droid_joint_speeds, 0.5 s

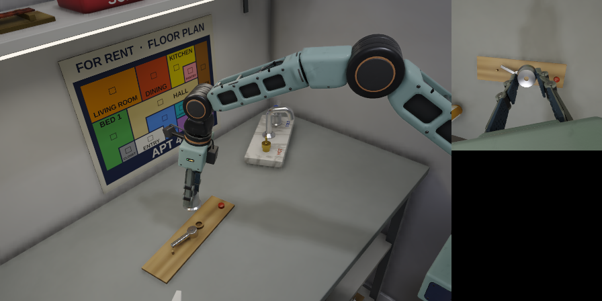R joints -25 48 3 65 -1 56 -5, 640 306 130, 17 11 -98, 52 -85 0, 41. Torso joints 408. Base. Camera 47 714 757, 61 -55 -57, -70 -71 -6

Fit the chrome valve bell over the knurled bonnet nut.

[0.34, -0.20, -0.01, 0.16, 0.07, 0.05, -0.21, 0.77, 0.000, 0.000, 0.000, 0.000]
